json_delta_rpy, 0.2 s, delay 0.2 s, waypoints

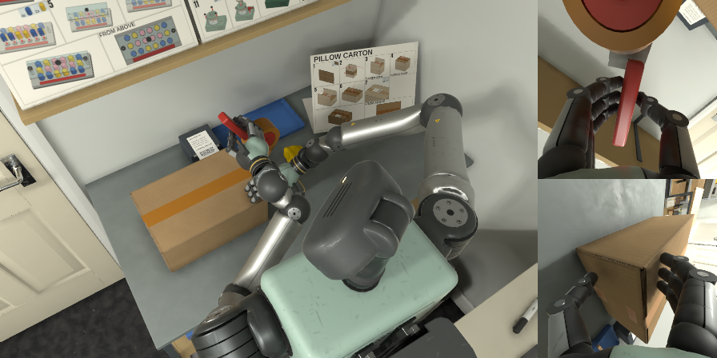R 517 -60 120, 6 79 -61, 3 61 79, 88, tips 0 -54 145, 23 53 147, 0 52 147, -23 52 146. L 605 -33 369, 99 -7 -15, -3 82 -58, 17, tips 0 19 144, 23 -14 145, 0 -16 146, -23 -18 146. Camera -99 259 1258, 49 -27 -83, -48 -88 1

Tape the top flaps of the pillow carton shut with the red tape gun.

{"right": {"position": {"x": -1.0, "y": -2.7, "z": -5.8}, "rotation": {"roll": -1.4, "pitch": 0.2, "yaw": 0.0}, "grip": 0.58, "thumb": {"thumb_x": 0.0, "thumb_y": -0.4, "thumb_z": 0.0}, "index": {"index_x": 0.0, "index_y": -12.0, "index_z": 0.9}, "middle": {"middle_x": 0.0, "middle_y": -8.0, "middle_z": 0.8}, "ring": {"ring_x": 0.0, "ring_y": -3.8, "ring_z": 0.2}}, "left": {"position": {"x": 0.9, "y": -8.2, "z": -1.0}, "rotation": {"roll": -0.3, "pitch": 0.1, "yaw": 0.0}, "grip": 0.01, "thumb": {"thumb_x": 0.0, "thumb_y": -22.0, "thumb_z": -10.2}, "index": {"index_x": 0.0, "index_y": 6.5, "index_z": -2.7}, "middle": {"middle_x": 0.0, "middle_y": 10.8, "middle_z": -4.1}, "ring": {"ring_x": 0.0, "ring_y": 16.6, "ring_z": -6.7}}}
